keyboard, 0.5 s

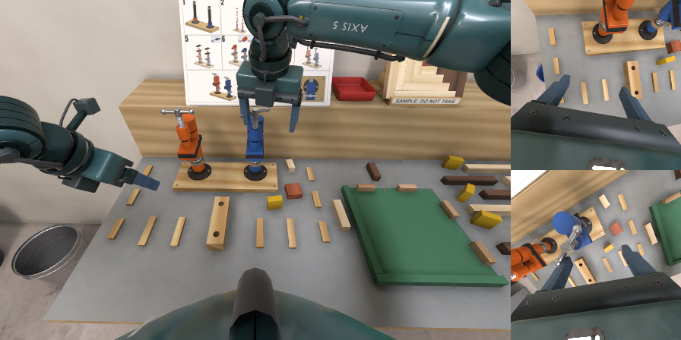R 30 246 407, 5 98 21, 96 1 -26, 90. L -253 318 306, 17 87 46, 94 0 -35, 91. Base. Head 0 44. Camera 501, 0 69 72, 100 0 0

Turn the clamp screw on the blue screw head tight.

R> a7 w20
